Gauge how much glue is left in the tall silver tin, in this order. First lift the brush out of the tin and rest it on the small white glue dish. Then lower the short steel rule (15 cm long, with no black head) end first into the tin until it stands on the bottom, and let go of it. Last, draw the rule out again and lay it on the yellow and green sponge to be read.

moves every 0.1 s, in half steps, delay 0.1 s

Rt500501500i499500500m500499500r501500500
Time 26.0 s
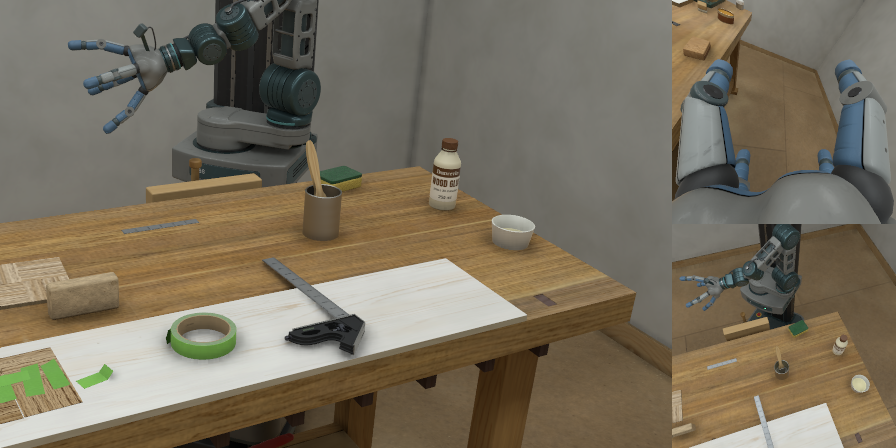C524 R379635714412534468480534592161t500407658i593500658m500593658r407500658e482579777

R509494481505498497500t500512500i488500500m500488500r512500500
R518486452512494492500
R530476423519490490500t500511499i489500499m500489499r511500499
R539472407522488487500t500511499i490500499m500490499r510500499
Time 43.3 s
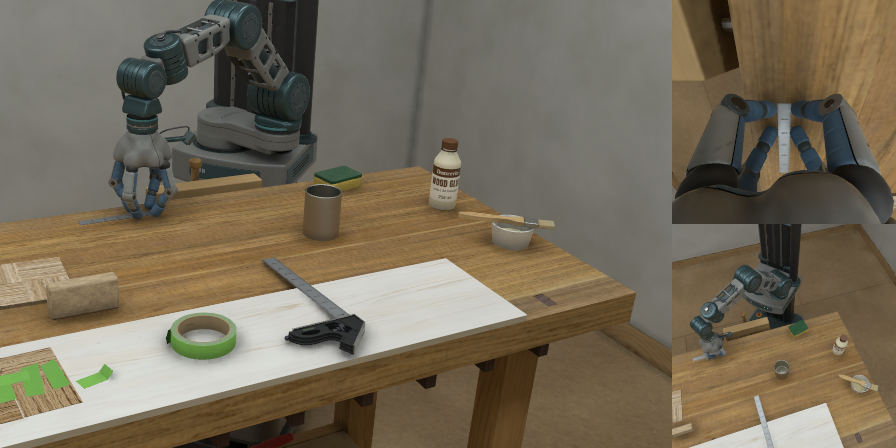C524 R415680662500600500474500403033t500474657i526500657m500526657r474500657e451599722

Rt500505500i495500500m500495500r505500500
hold
Rt500505500i495500500m500495500r505500500
Rt500505500i495500500m500495500r505500500
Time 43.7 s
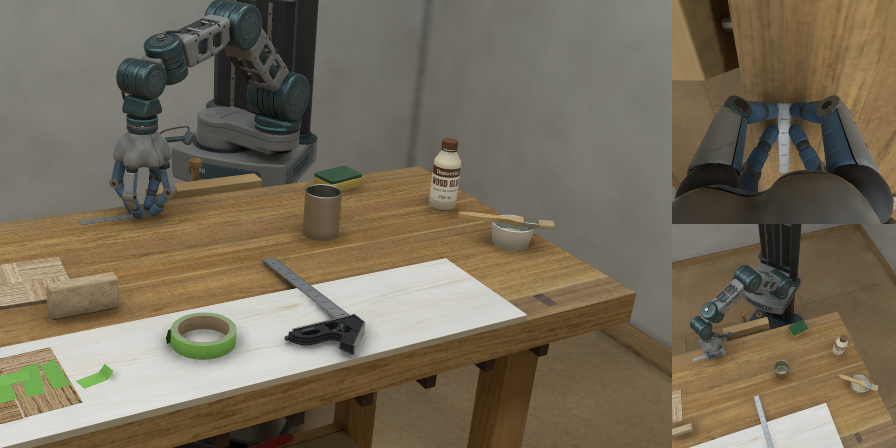C524 R415680662500600500474500403025t500478657i523500657m500522657r477500657e451599722

R500506500t500505500i495500500m500495500r505500500
Rt500505500i495500500m500495500r505500500
Rt500505500i495500500m500495500r505500500
R500508500t500503499i496500498m500496498r504500498
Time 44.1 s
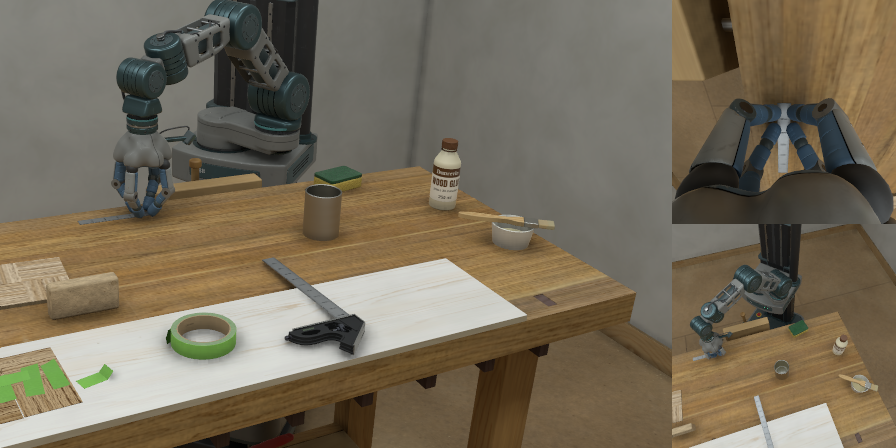C524 R415680662500600500474500403018t500482658i519500658m500518658r481500658e451599722

Rt500507496i490500494m500490494r510500494
Rt500511494i484500491m500484491r516500491
Rt500511494i483500491m500483491r517500491
hold
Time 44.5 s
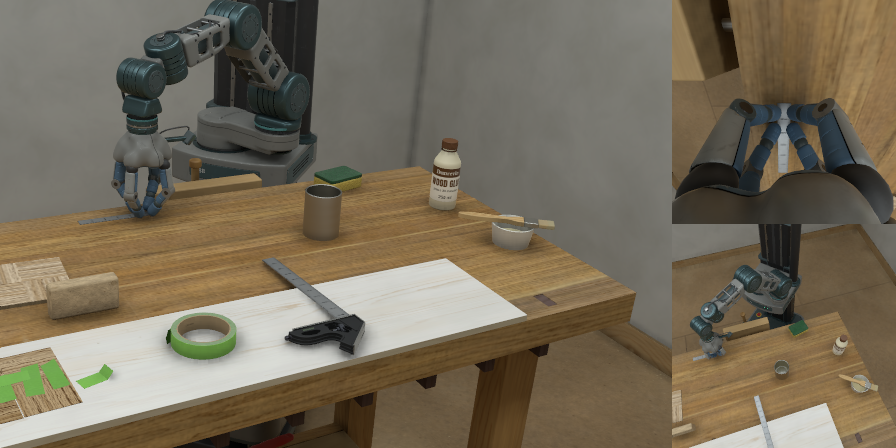C524 R415680662500600500474500403017t500482658i519500658m500518658r481500658e451599722

hold
R500490500m500483491
R500468500498502499500
R500434500491506495500
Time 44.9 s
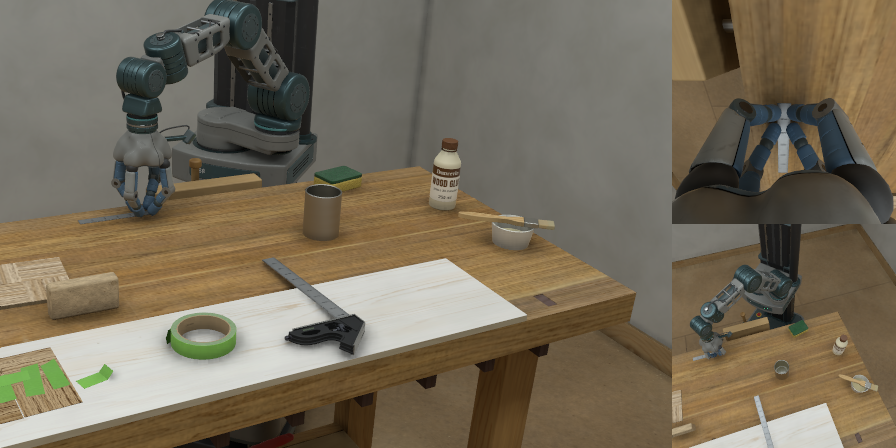C524 R415679662500600500474500403017t500482657i519500658m500518658r481500658e451598723

R499410502484510491500
R506398500479514487500
R522396496480518483500
R548406491487520475500
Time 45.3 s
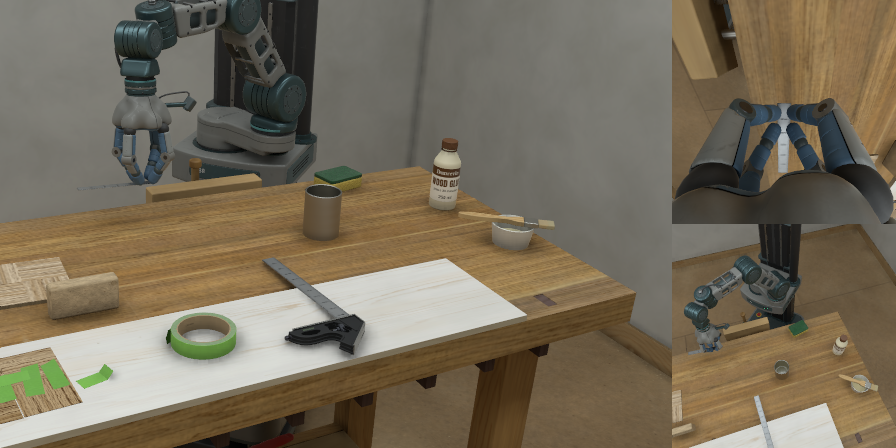C524 R417660661506599488466490406017t500482657i519500658m500518658r481500658e450592729

R569420488494520471500
R583436485501520469500
R593448485505520467500
R591458487506520468500
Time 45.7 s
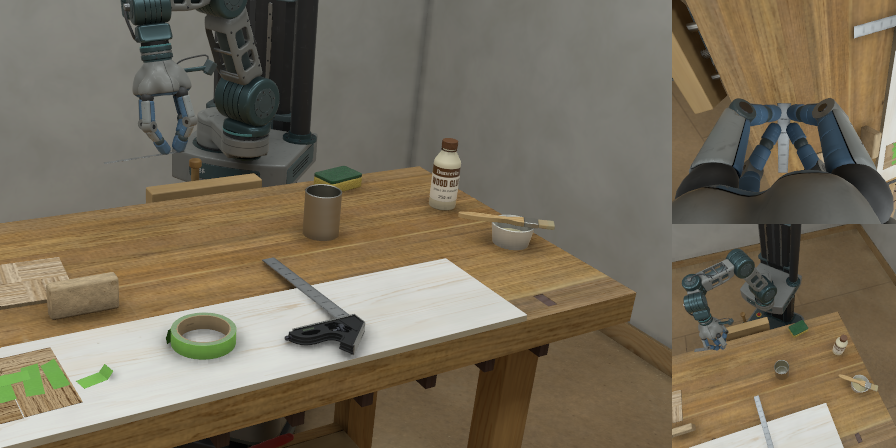C524 R432643658521596482451494413017t500482657i519500658m500518658r481500658e443584729

R586464487508518470500e443502477
R590466485506518468500e449502482
R595466485506520468500e462502488
R601466485506522466500e480498499
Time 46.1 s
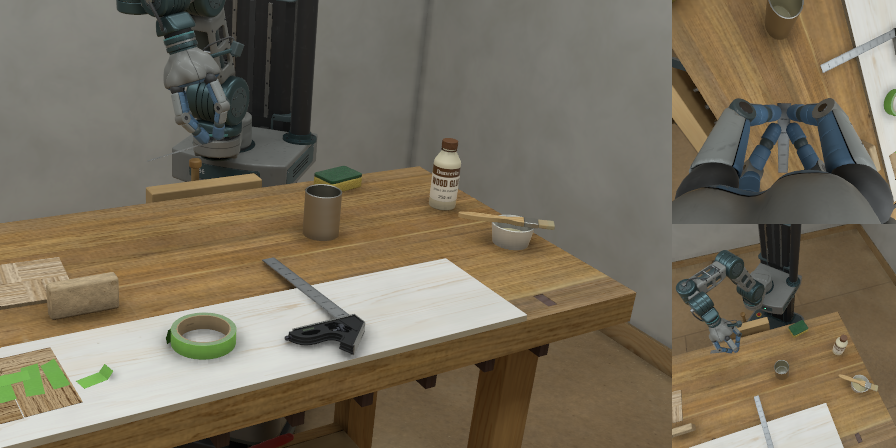C524 R451636654537591482439509421017t500482657i519500658m500518658r481500658e432583725

R605470486506524466500e494494510
R601474485503524466500e504492522
R598480485502526467500e518492531
R597486486501526469500
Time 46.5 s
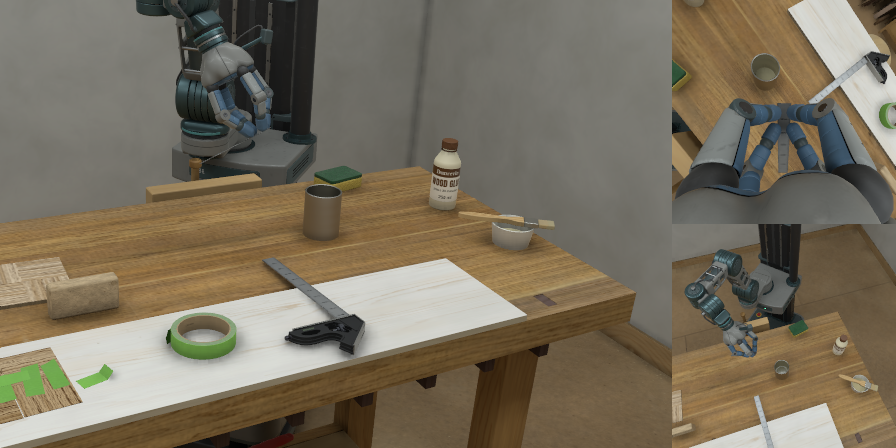C524 R473630651553582478431527433017t500482657i519500658m500518658r481500658e431582726

R597492489501526469500
R593494491499528470500
R591496490499528470500
R593498491499528470500
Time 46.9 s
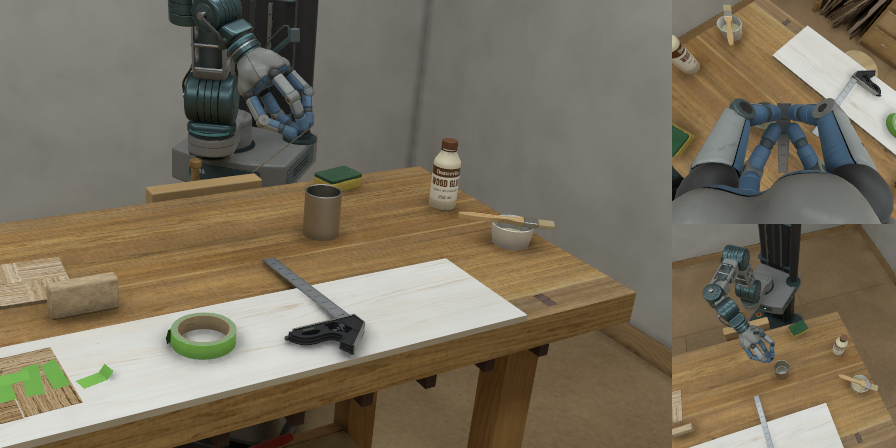C524 R493628648564569467427543447017t500482657i519500658m500518658r481500658e438580733

R593500491498528472500
R580498493498526475500
R563498494499520480500
R541500496499514486500
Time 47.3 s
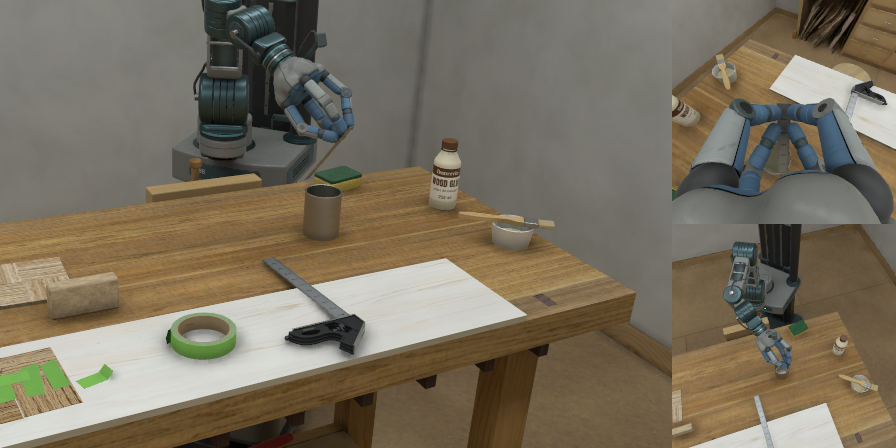C524 R511627646569557455428557460017t500482657i519500658m500518658r481500658e445580740

R523500498499508492500
hold
hold
hold
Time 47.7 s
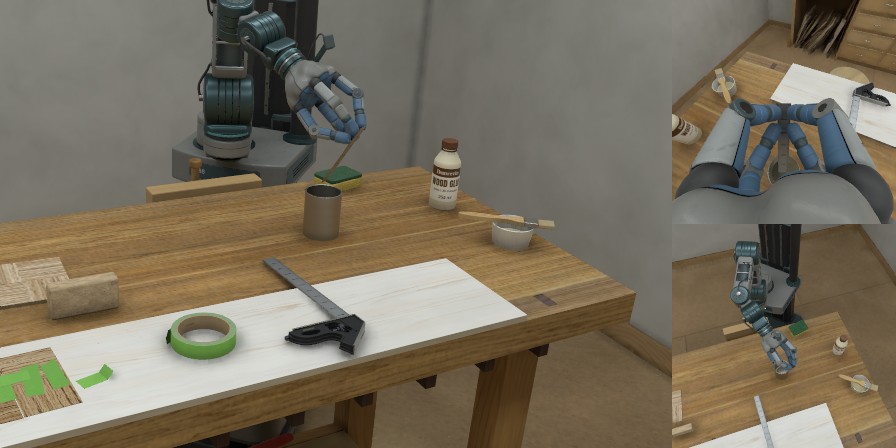C524 R515627646569553451429560464017t500482657i519500658m500518658r481500658e448579741

hold
R496528502
R490558505
R486582509
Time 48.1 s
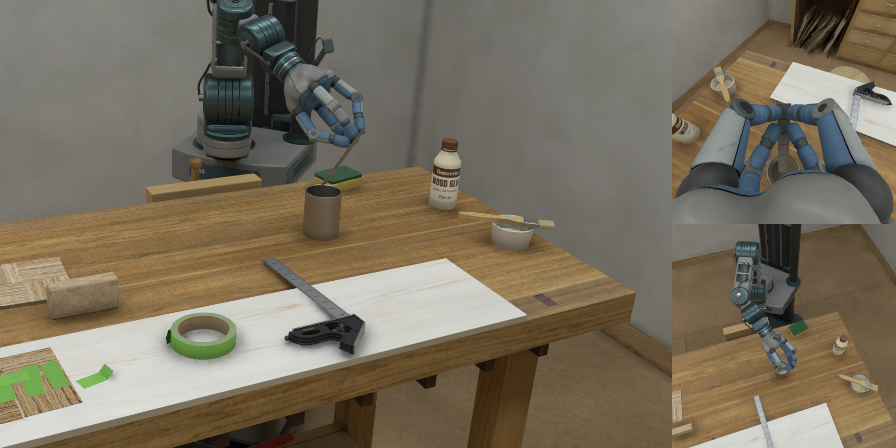C524 R514631646569553451429560464017t500482657i519500658m500518658r481500658e448579741

R485588511
R486582509
R486568507
R490548505
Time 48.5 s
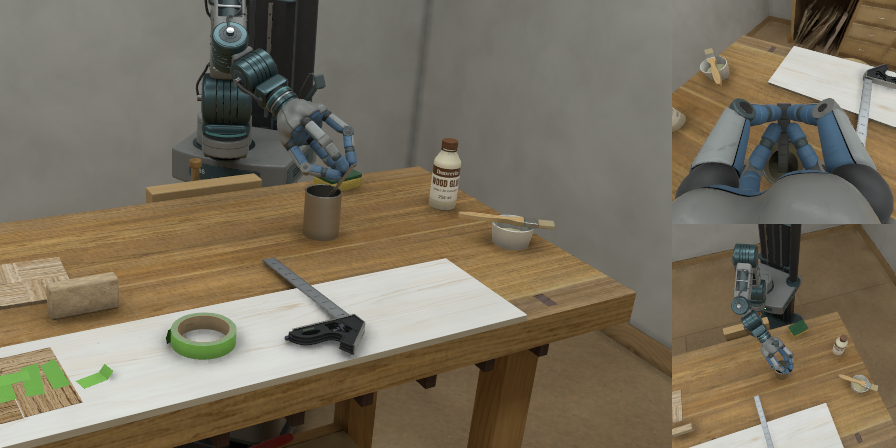C524 R512648648570553451429560464017t500482657i519500658m500518658r481500658e447580737

R493530505
R497514503
hold
hold
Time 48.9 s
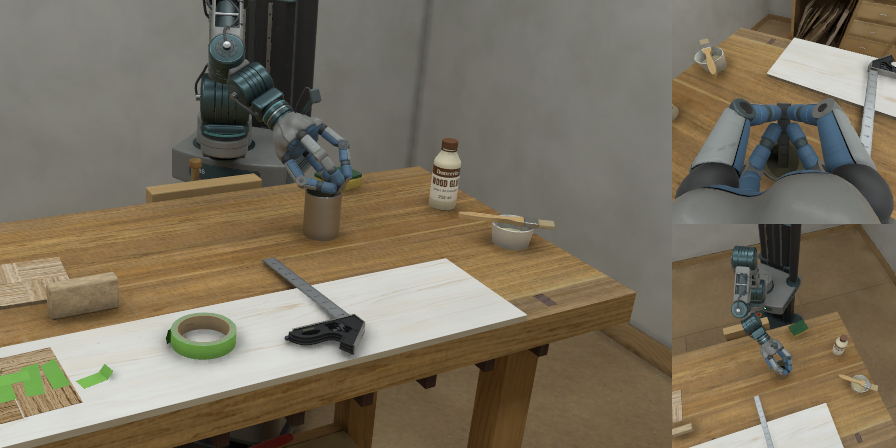C524 R510654648569553451429560464017t500482657i519500658m500518658r481500658e447580734

hold
Rt500509495i485500492m500486492r514500492
Rt500502497i495500496m500495496r505500496
Rt500494499i504500499m500505499r496500499
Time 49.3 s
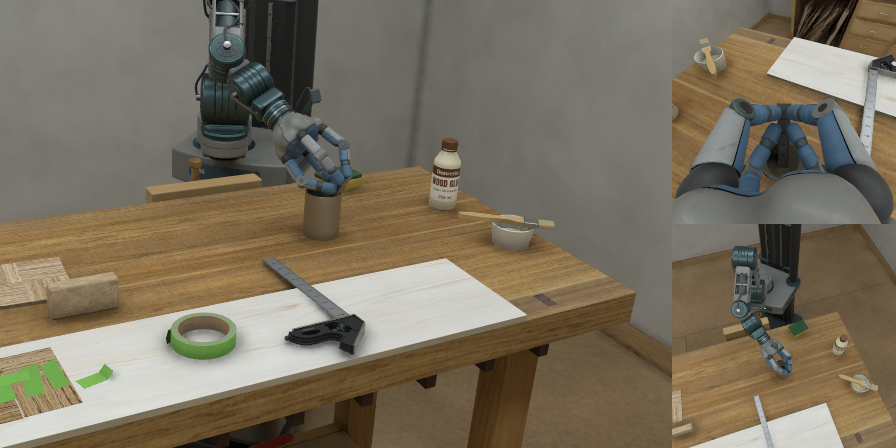C524 R510654648569553451429560464018t500482657i519500658m500518657r481500657e447580734

Rt500492500i507500500m500508500r493500500
Rt500492502i508500501m500509501r492500501
Rt500496501i505500501m500505501r495500501
R493492505
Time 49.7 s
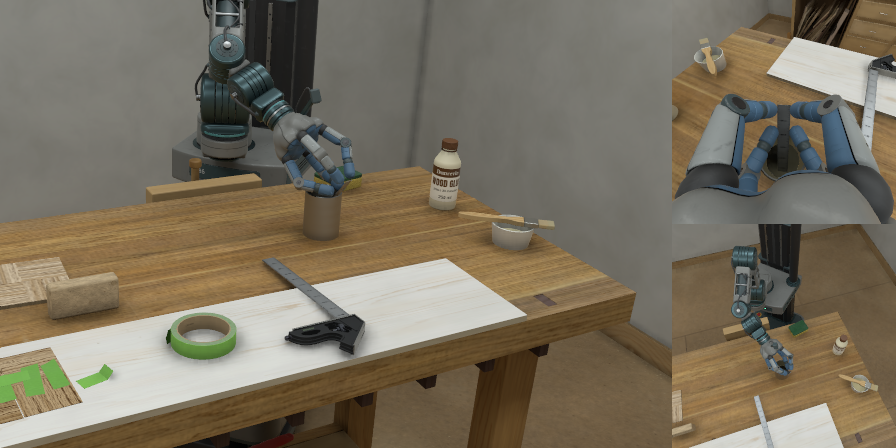C524 R510654648569553451429560464033t500474657i525500657m500526657r474500657e447580734

R484480512
R474470517
R474470517t500501500
R481480513
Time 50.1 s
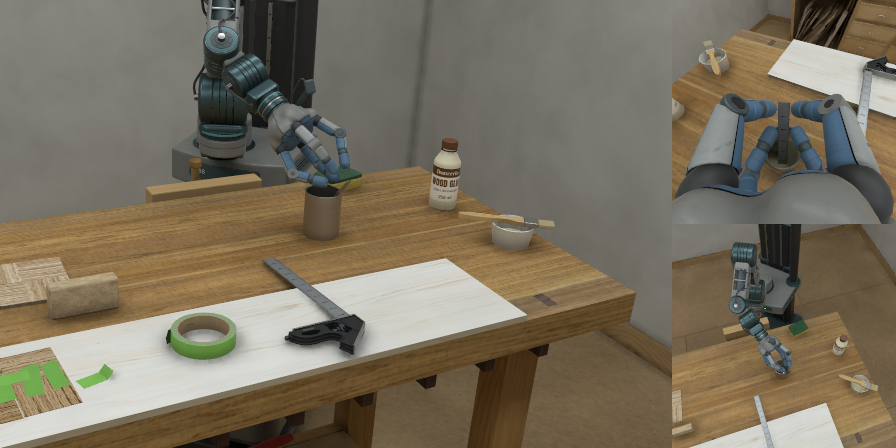C524 R507649651569553451429560464034t500473657i526500657m500526657r474500657e445580739

R491488508
hold
hold
R501502498
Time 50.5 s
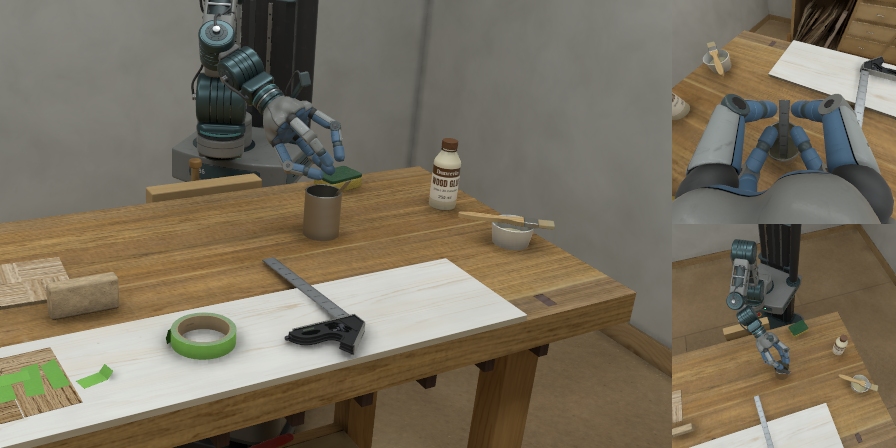C524 R505647652569553451429560464033t500474657i526500657m500526657r474500657e444579742

R511512494503502503500
R519524487505506507500
R523528486505506507500
R519524487503504505500
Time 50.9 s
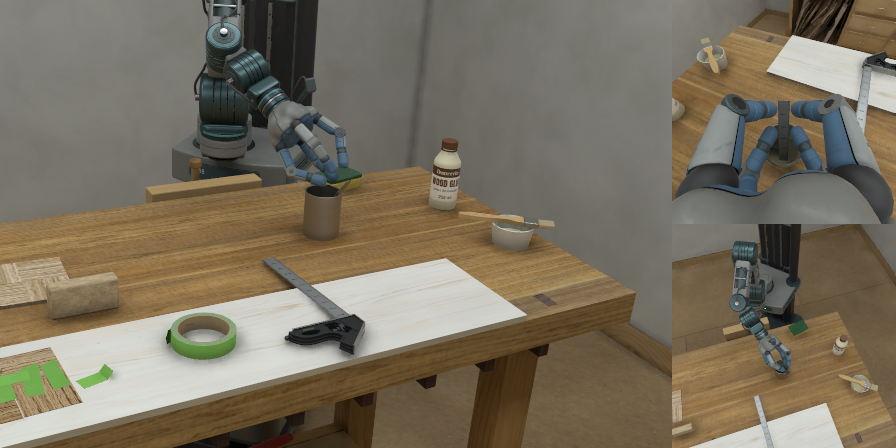C524 R508651651567556451426559467033t500474657i526500657m500526657r474500657e446579741

R515520489
R514516491
hold
R501502498
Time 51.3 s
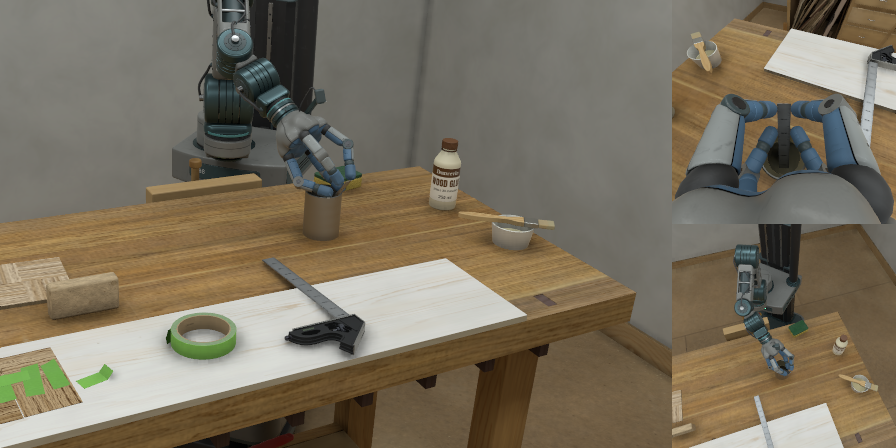C524 R511655648565558451425558468033t500474657i526500657m500526657r474500657e449580737

hold
R500500500
hold
Rt500505500i495500500m500495500r504500500
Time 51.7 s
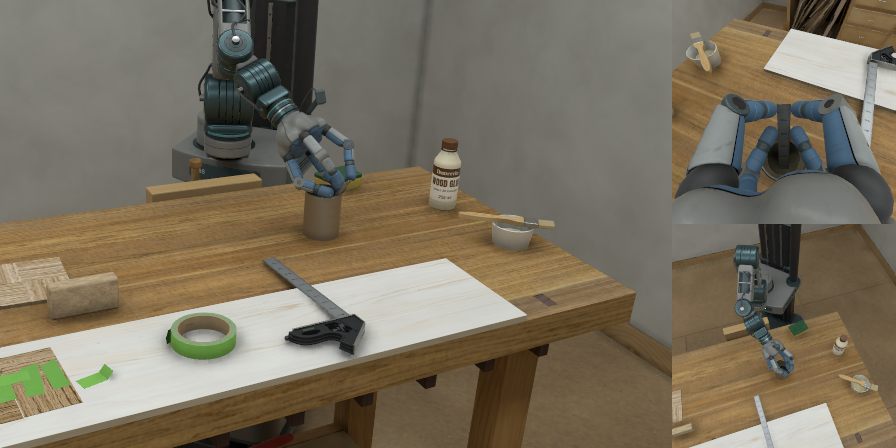C524 R511655648565558451425558468033t500474657i526500657m500526657r474500657e449580736

hold
Rt500505500i495500500m500495500r505500500
Rt500505500i495500500m500495500r505500500
Rt500505500i495500500m500495500r505500500
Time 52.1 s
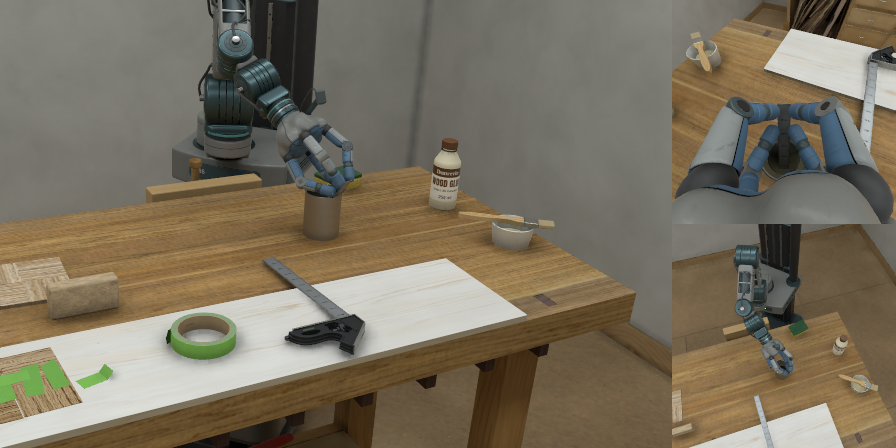C524 R511655648565558451425558468023t500480657i521500657m500521657r478500657e449580736

Rt500505500i495500500m500495500r505500500
Rt500505500i495500500m500495500r505500500
Rt500500499i499500500m500495500r505500500
Rt500503498i496500498m500496498r503500498
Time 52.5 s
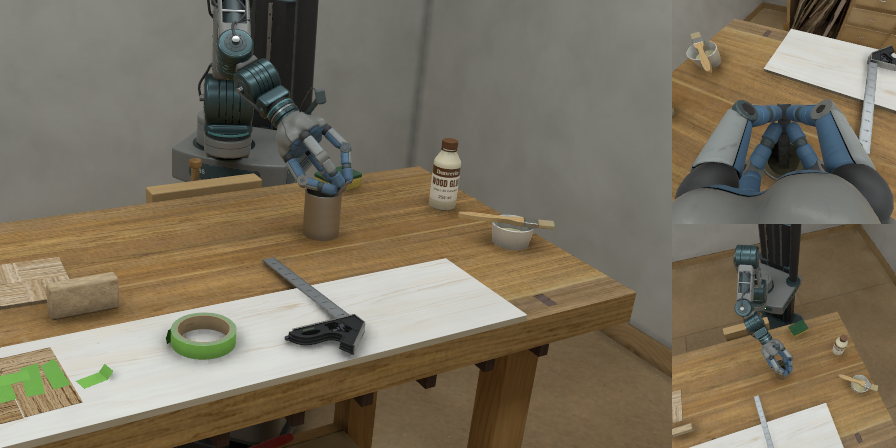C524 R511654648565558451425558468015t500483659i518500658m500517658r483500658e449580736

Rt500507496i490500495m500491495r508500495
Rt500511495i485500492m500485492r514500492
Rt500512494i484500491m500484491r515500492
R503486497
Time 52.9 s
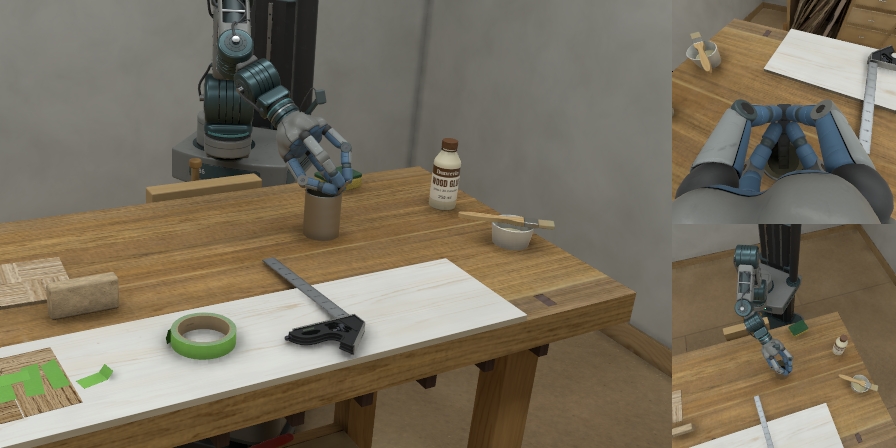C524 R511654648565558451425558468014t500483658i517500658m500517658r483500657e449580737

R509458492500496503500
R517430486500494506500
R522410484501492508500
R525406490501488511500
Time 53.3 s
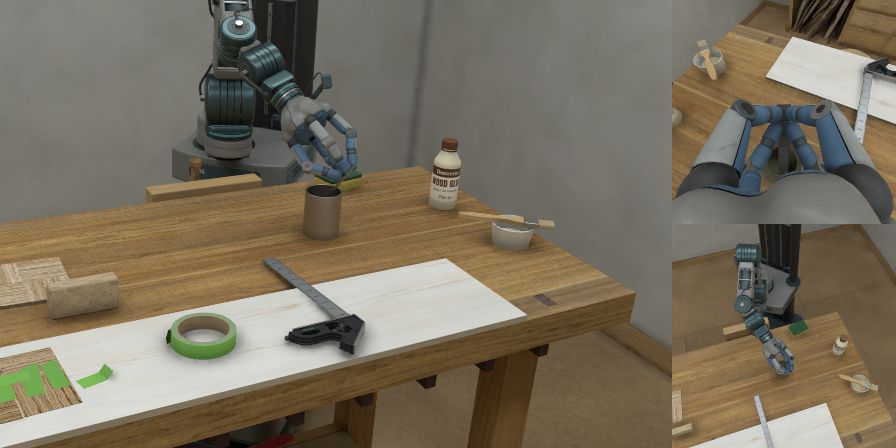C524 R513644646565560453424556466014t500483657i517500658m500517658r483500657e449580738

R526410504500484516500
R522440527500480518500
R515480553500474524500
R512508569500472527500
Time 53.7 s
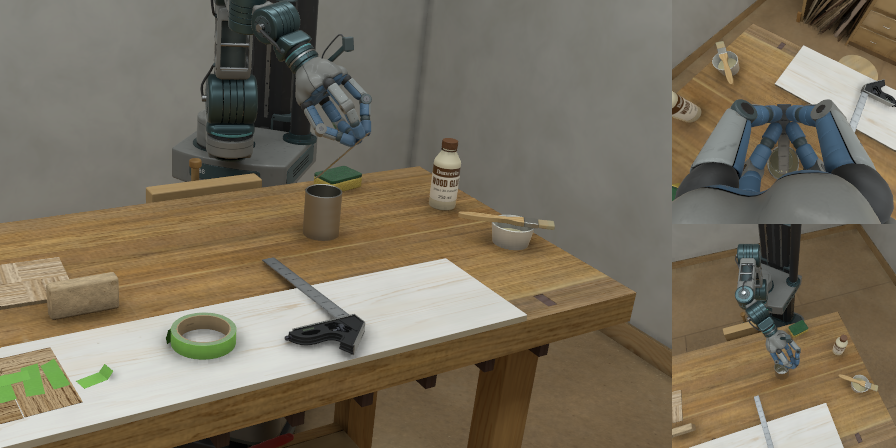C524 R518629650562568461423546457014t500483657i517500658m500517658r483500657e451580738

R509516574500472527500
R509520577500470527500
R509522577500470527500
R511524579502472528500
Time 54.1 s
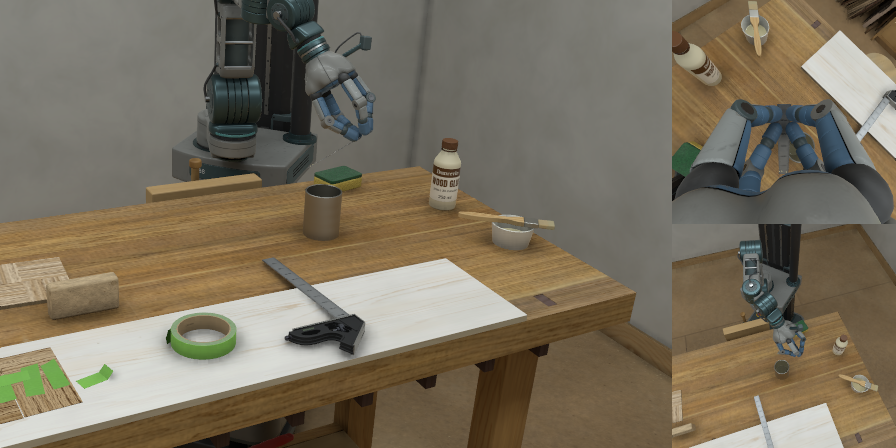C524 R520633666555579474426531440014t500483657i517500658m500517658r483500657e451579743

R513526583502472528500
R510528586502472528500
R510532589502470528500
R512536596502470528500
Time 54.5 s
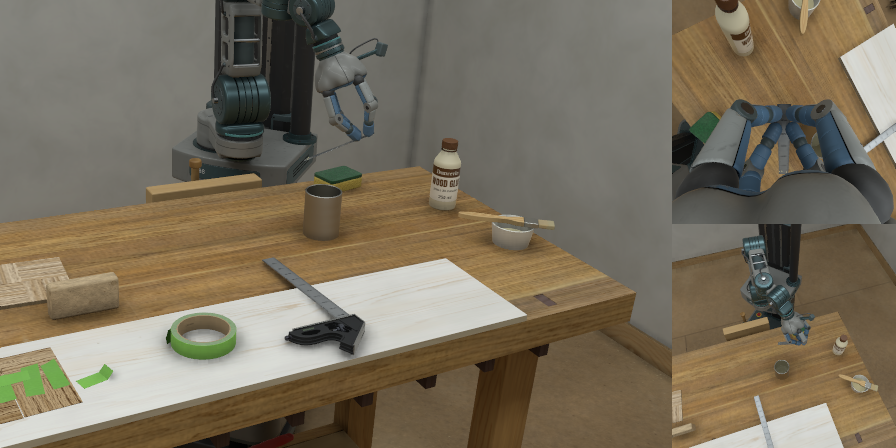C524 R522639684542589484435518426014t500483657i517500658m500517658r483500657e453579750

R514540600500472527500
R513542604500474527500
R513544604500474527500
R512548601500474527500
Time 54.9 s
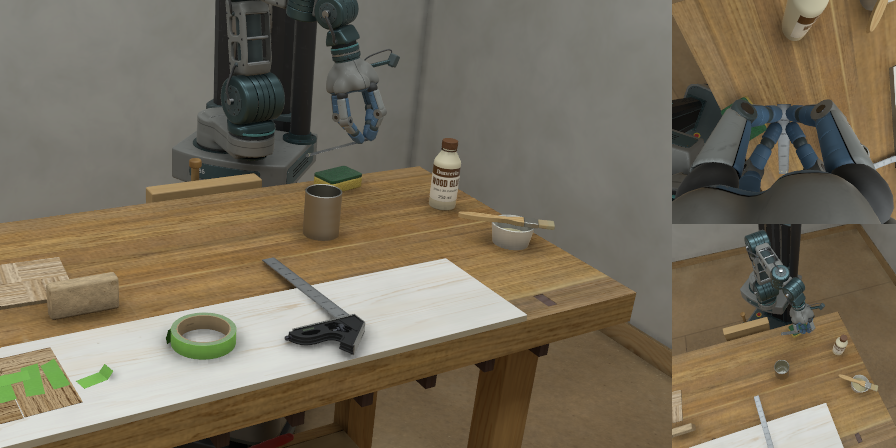C524 R524648705526596492449506414014t500483657i517500658m500517658r483500657e454580758

R512550598502474525500
R511552579502476523500
R506550545501480520500
R503540518501486514500
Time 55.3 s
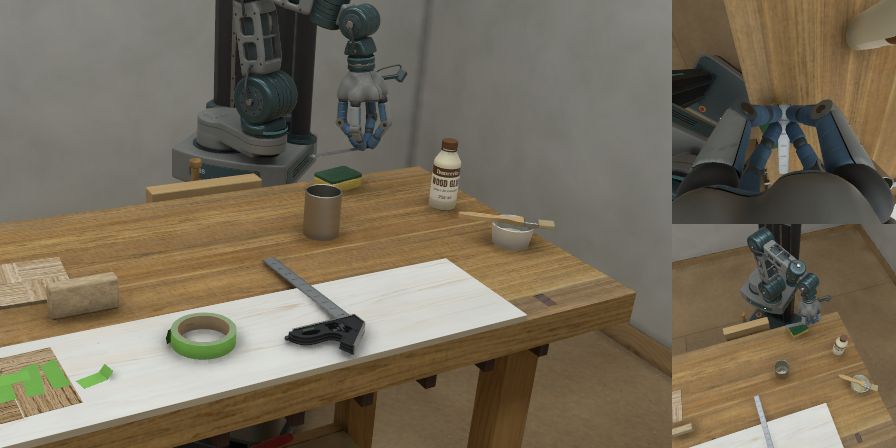C524 R526659723511599495465499406014t500483657i517500658m500517658r483500657e457581762

R502522504
R500508503500498503500
hold
R500500500
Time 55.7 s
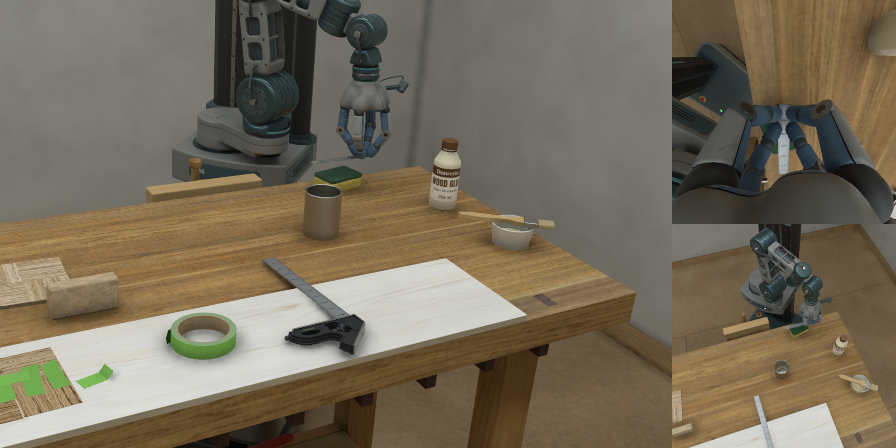C524 R526663725505600496470498405014t500483657i517500658m500517658r483500657e461580760

hold
hold
R500522500503500505500
R500544500508500509500
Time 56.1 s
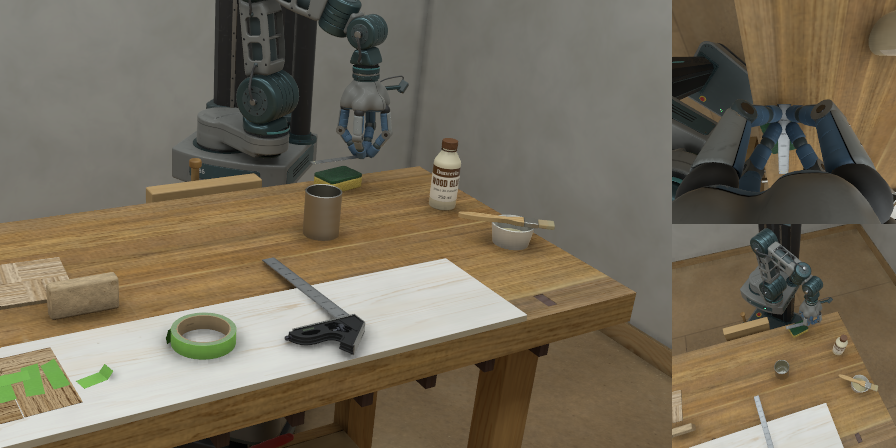C524 R526663725505600496470498405014t500483657i517500658m500517658r483500657e461580760

R503546500506500508500
R501530498
R499514502
R499504502500500500500
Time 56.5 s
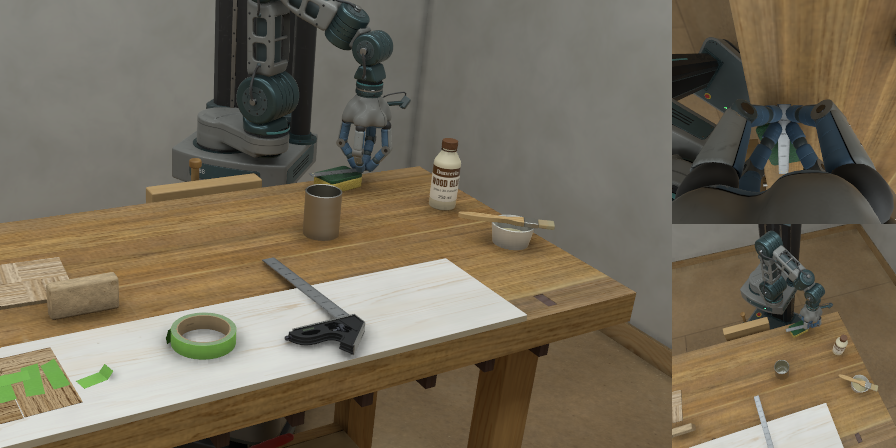C524 R526672725500600500470500405014t500483657i517500658m500517658r483500657e467579757

R500500500
hold
hold
Rt500508496i487500493m500488493r512500494
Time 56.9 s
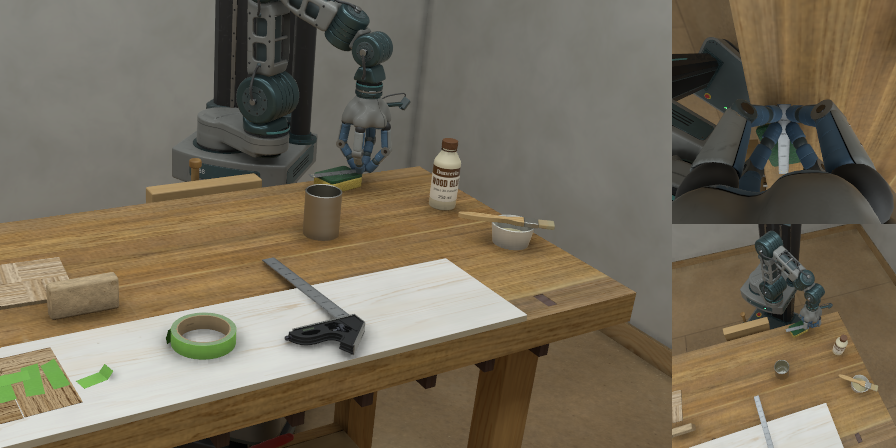C524 R526672725500600500470500405014t500483657i517500658m500517658r483500657e467579757

Rt500496498i501500497m500502497r498500497
Rt500487500i517500500m500517500r483500500
Rt500482501i522500501m500523501r478500501
Rt500481501i520500501m500520501r480500501
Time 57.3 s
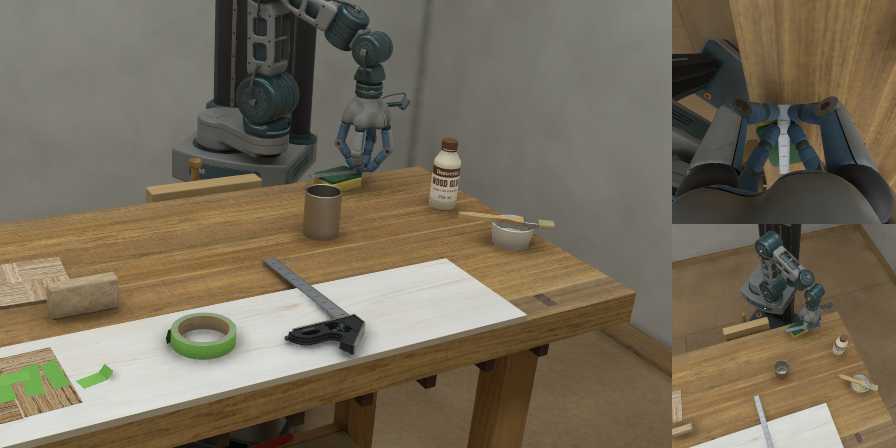C524 R526672725500600500470500405030t500475657i525500657m500525657r475500656e467579757

Rr490500500
Ri504500500m500504500r496500500
hold
R500488500
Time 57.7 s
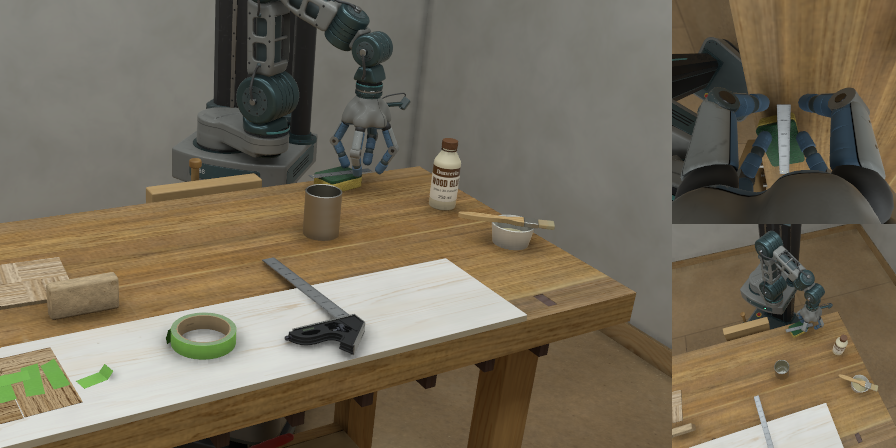C524 R526672725500600500470500405060t500460657i539500657m500540657r461500657e467579757

R500470500
R504450495498500499500
R511436491495500493500
R522428484491500486500
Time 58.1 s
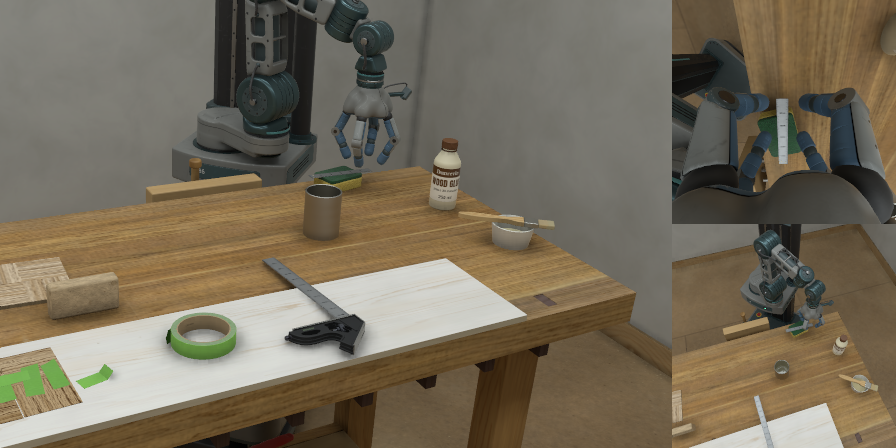C524 R527664724501600499470500405061t500460657i539500658m500540658r461500657e466579758

R531428477485500481500
R538428472483500477500
R542430470481500476500
R536438473483500477500
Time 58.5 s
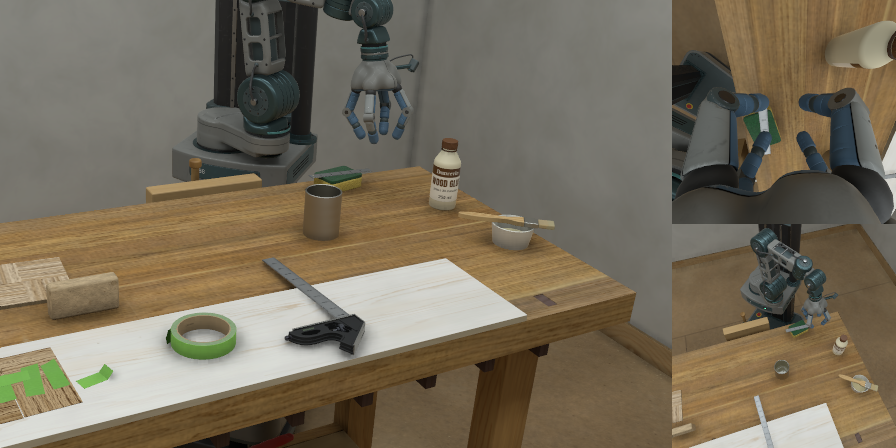C524 R534649719516598489469494405061t500460657i539500658m500540658r461500657e461580761

R531448479487500481500
R522466484491500486500
R511484491
hold
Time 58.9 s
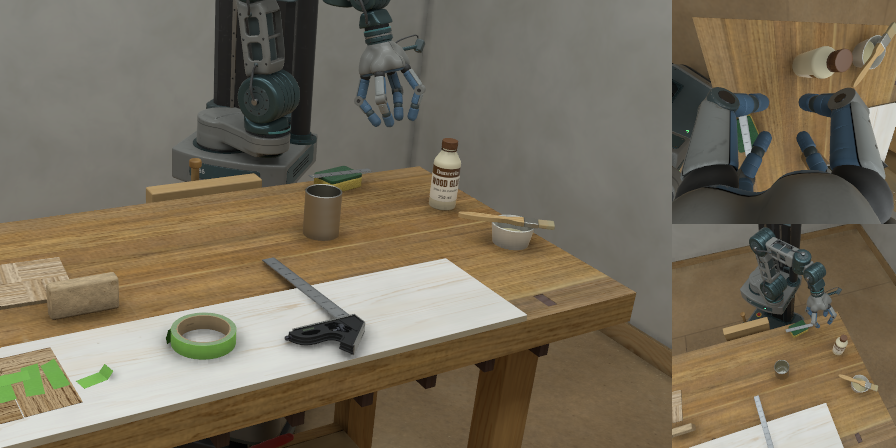C524 R540639714527594480468489406061t500460657i539500658m500540658r461500657e459580762

hold
hold
hold
hold
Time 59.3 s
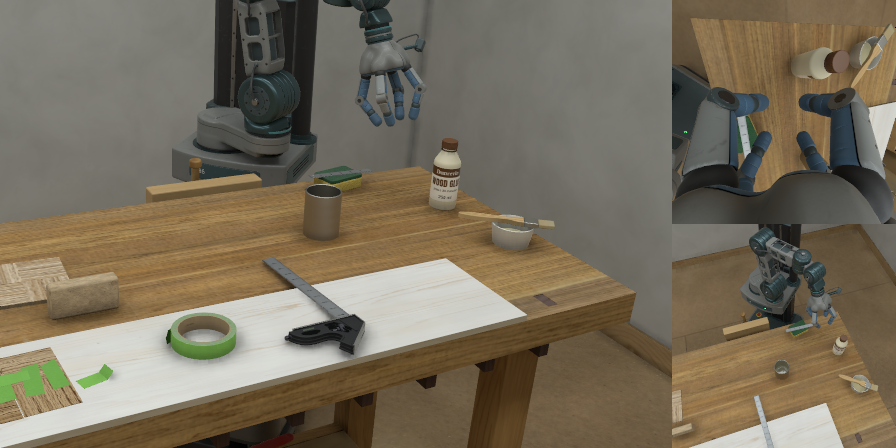C524 R541639714528594480468489406061t500460657i539500658m500540658r461500657e459580762

hold
hold
hold
hold
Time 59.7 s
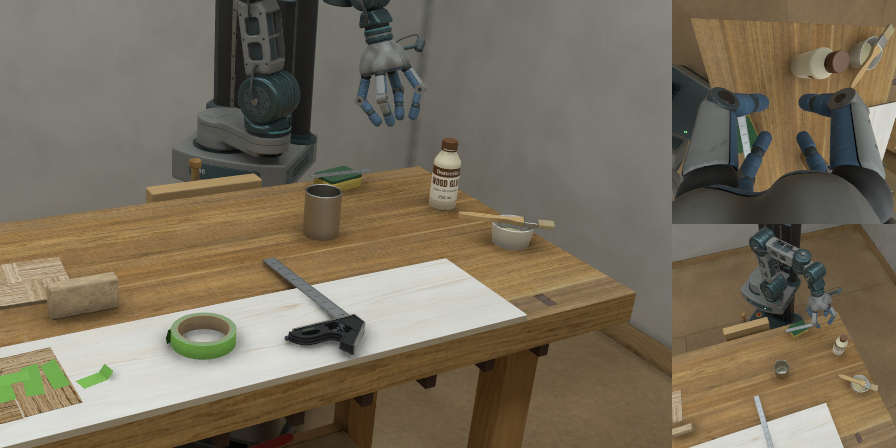C524 R541639714528594480468489406061t500460657i539500658m500540658r461500657e459580762

hold
hold
hold
hold
